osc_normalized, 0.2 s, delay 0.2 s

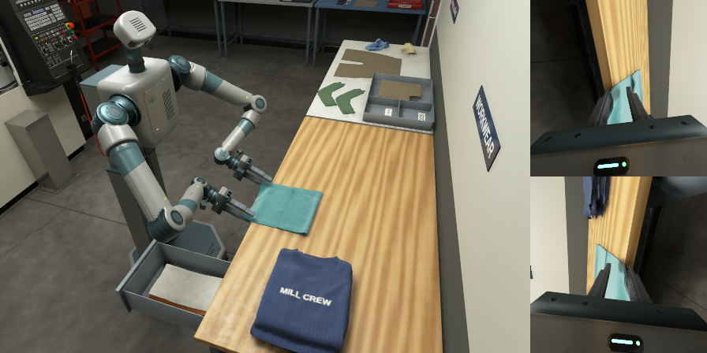R 543 -113 838, 91 0 -41, -41 0 -91, 37. L 543 131 837, 91 -1 -41, 41 0 91, 37. Base. Camera 975 -1100 1941, -26 73 -63, 95 32 -2

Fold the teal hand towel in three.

[-0.013, 0.001, -0.010, 0.001, 0.004, 0.002, 0.72, -0.013, 0.002, -0.003, -0.010, 0.006, 0.001, 0.72, 0.000, 0.000, 0.000]
